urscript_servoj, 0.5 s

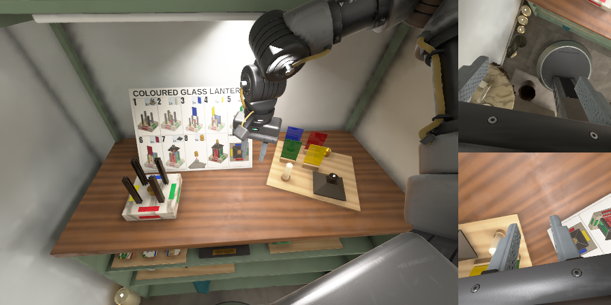R joints 134 30 -127 123 -59 25 -143, 447 -229 175, 0 0 -100, 64 77 0, 38. L joints -1 144 59 131 -72 60 166, 298 271 407, 16 7 -99, -13 -99 -9, 110. Torso joints 688. Base. Head -21 44. Camera 127 -31 538, 67 -26 -69, -37 -93 0
servoj([2.3372, 0.5160, -2.2099, 2.1464, -1.0379, 0.4336, -2.4895]) # right
rq_move(166) # right
servoj([-0.0110, 2.5188, 1.0223, 2.2792, -1.2514, 1.0499, 2.8987]) # left
rq_move(0) # left
set_torso([0.688])
set_base([0.000, 0.000, 0.0000])
set_head([-0.3743, 0.7629])

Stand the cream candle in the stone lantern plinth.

servoj([2.2494, 0.8330, -2.2485, 2.1371, -1.2136, 0.2955, -2.4584]) # right
rq_move(165) # right
servoj([-0.0115, 2.5181, 1.0234, 2.2825, -1.2498, 1.0488, 2.9023]) # left
set_head([-0.3717, 0.7633])
